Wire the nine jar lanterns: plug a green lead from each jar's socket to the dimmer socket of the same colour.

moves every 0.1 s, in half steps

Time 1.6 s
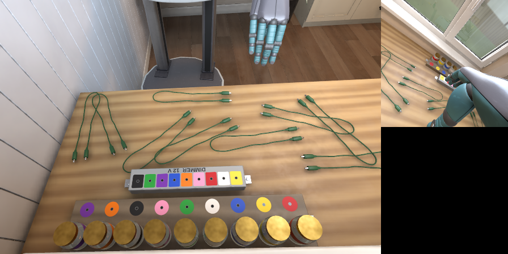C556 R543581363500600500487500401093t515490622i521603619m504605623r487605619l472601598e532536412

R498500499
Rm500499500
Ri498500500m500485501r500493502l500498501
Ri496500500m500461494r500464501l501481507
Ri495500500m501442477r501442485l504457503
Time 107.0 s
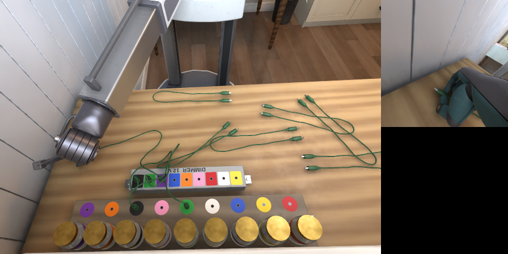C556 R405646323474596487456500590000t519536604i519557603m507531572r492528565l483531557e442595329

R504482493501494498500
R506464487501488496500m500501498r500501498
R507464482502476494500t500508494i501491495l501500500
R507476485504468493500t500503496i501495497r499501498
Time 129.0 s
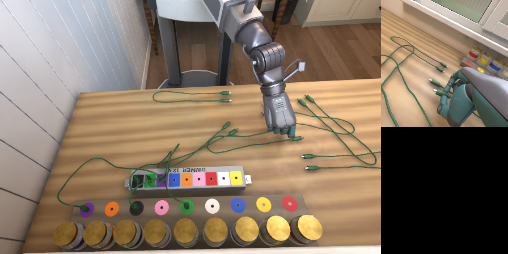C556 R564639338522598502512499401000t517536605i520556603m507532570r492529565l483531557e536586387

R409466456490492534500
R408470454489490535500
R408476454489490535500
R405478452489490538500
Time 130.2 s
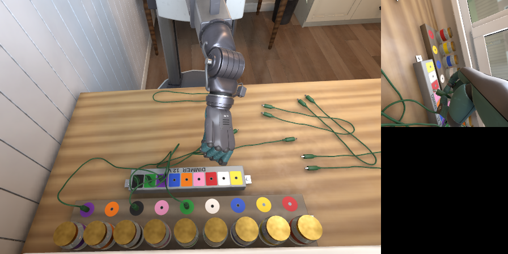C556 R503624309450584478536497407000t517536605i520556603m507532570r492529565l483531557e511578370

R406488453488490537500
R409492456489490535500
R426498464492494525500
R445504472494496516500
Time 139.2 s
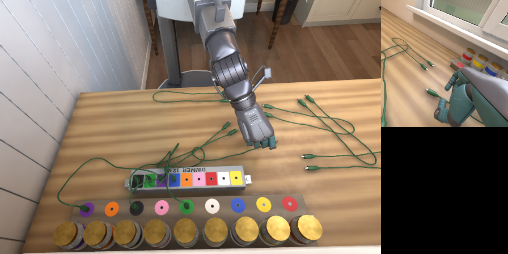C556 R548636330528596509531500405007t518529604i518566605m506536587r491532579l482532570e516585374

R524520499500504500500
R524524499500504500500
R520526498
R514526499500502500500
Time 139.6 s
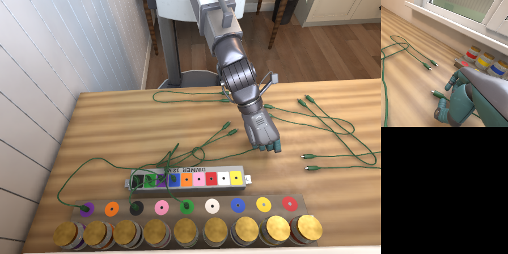C556 R552641329528596509529500404007t518529604i518566605m506536587r491532579l482532570e521589374

R508524499
R504520498
R501516498
R500512500
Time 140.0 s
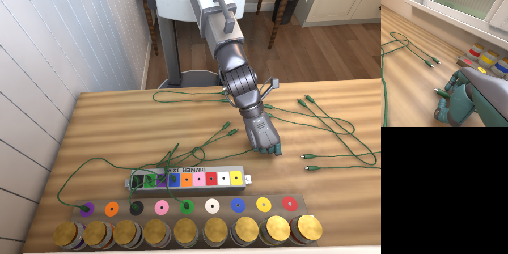C556 R554646329528596509529500404007t518529604i518566605m506536587r491532579l482532570e523592374

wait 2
Rt500501500i500499500
R498502499t500504500i501495500
hold
Rt500504500i500495500
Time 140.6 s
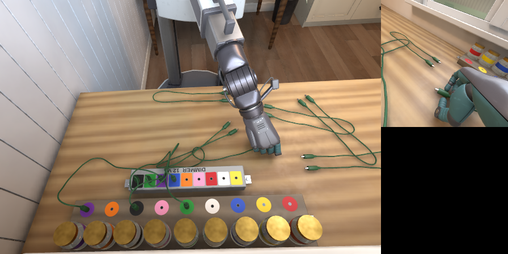C556 R554646329528596508529500404003t518532604i519563605m506536586r491532579l482532570e523593374

Ri500495499
Ri500495499
Rt500502500i501495499
Rt500501499i501498499
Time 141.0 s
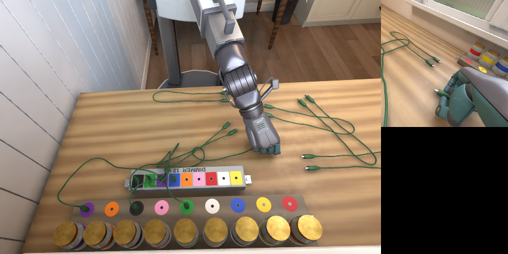C556 R554646329528596508529500404000t518534604i519558604m506536586r491532579l482532570e523593374

Rt500507496i501493495m500499497r500499496l501500498
Rt501513492i502488491m500498496l501499496
Rm500498496r500499496l502499496
Rt500506496i501493496m500498496r500499496l502499496
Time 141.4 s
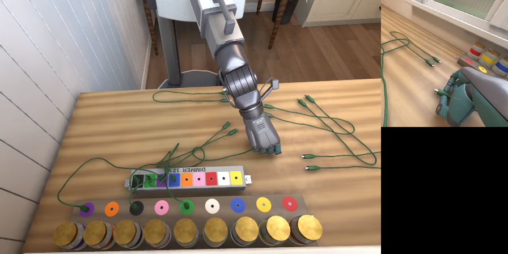C556 R554646329528596508529500404000t518535604i521557603m506535583r491531576l483531567e523593374

Rt500504497i499495498m501498496r500499496l502500496
Rm501499496r500499496l501499496
Rm500499496r500499496l501499496
Rm500499496r500499496l500499497
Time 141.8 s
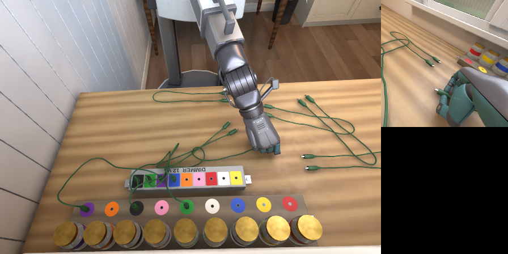C556 R554646329528596508529500404000t518536604i519558604m507533578r492530572l484530562e523593374

Ri501494496m500499496r500499496
Rm500499496r500499496l500501498
hold
Rm500500497r500500496
Rm500500497r500500496l500501499
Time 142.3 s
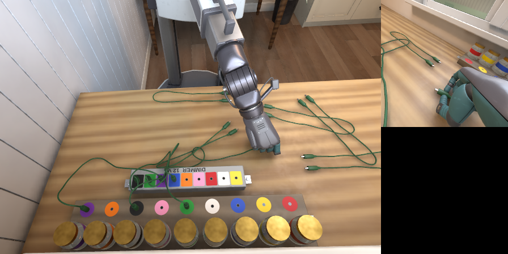C556 R554646329528596508529500404000t518536604i519558604m507532573r492529567l483530558e523593374

R495496496
R489476488497498503500
R484456476495494506500m500501498r500500497
R479456469488488514500
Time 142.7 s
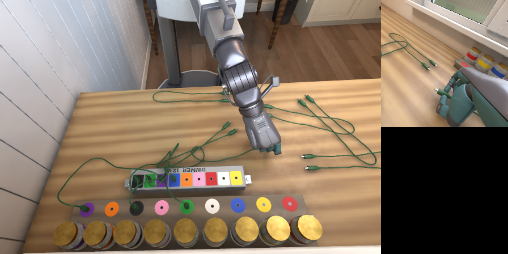C556 R551640326524597506532498405000t518536604i519558604m507532570r492529565l483531557e522589372

R477466465482482519500
R475474464481480520500i502493496
R475478461478480520500
R475480461478478520500t500505496i502491495
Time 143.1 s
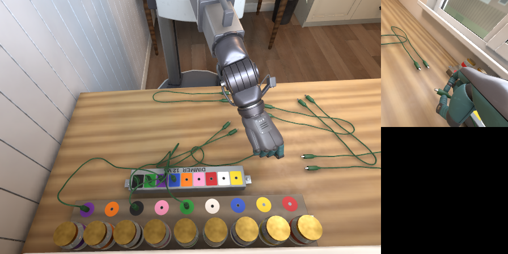C556 R546635318509599494546491412000t518536604i520558604m507533570r492529564l483531557e521584368

R475482461479478522500t500507495i501490494
R474482460479480522500t500509494i501488493
R474484463479480522500t501510493i502487492
R474486463479478522500t501512492i503486491
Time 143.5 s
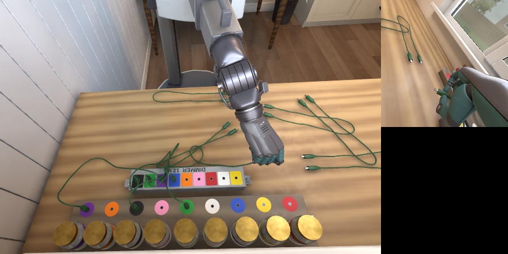C556 R540631310495598480561487422000t519536604i520557603m507533570r492529564l483531557e519582364

R474486460479478522500t501512491
R472486458478480520500
R474486460478480520500i503487492
R474488463479480522500
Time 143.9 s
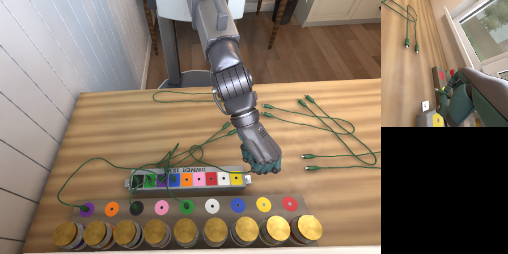C556 R535628301484592464574487434000t519536604i519557603m507533570r492529564l483531557e516581359

R474488460478478523500
R474488460478478520500
R472488461478480520500
R474490463479480522500
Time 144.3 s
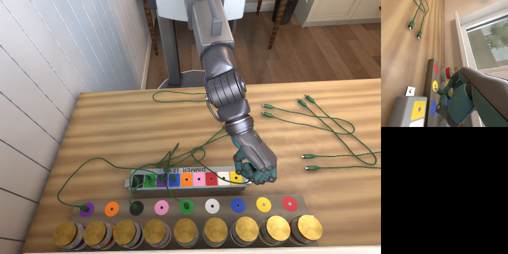C556 R529625292477582447585490449000t519537604i519557603m507533570r492529564l483531557e513582355

R475492461479480522500t500510493i503489493l501500500
R474492460479480522500t500508493i502491494
R474494463481480520500t500510492i503489493
R476498467484484516500t500511492i503488492
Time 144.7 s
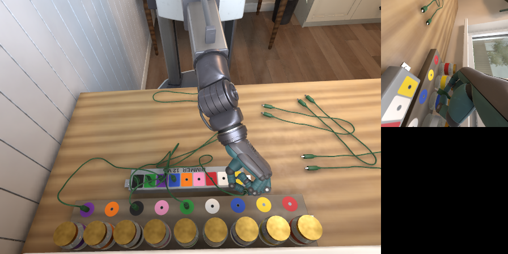C556 R524624283474570433593498462000t519537604i519558603m507533570r492529564l483531556e509583350

R477504471488488511500t500509493i503489493
R485504480t499505495i501493496
Rt499503496i501495497
R498500499500500500500
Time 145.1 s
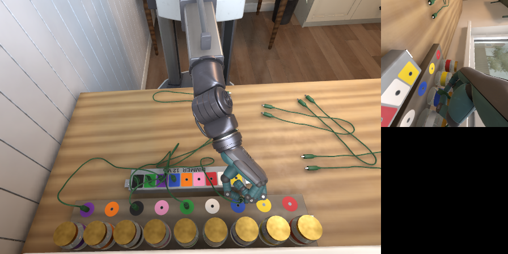C556 R522624280475566429594500466000t519537603i519559604m507533570r492529564l483531556e506585347

Rt499503497i501494497
hold
hold
hold
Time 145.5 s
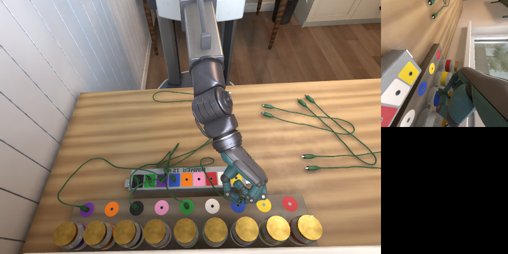C556 R522624280474566429594500466000t519537603i519559604m507533570r492529564l483531556e506585347

R498512499486500504500t499504497i502492496
R497524497474498509500t499504496i502491495
R497528497470498511500t499506495i502490494
R496526499475500508500t499505496i501491495
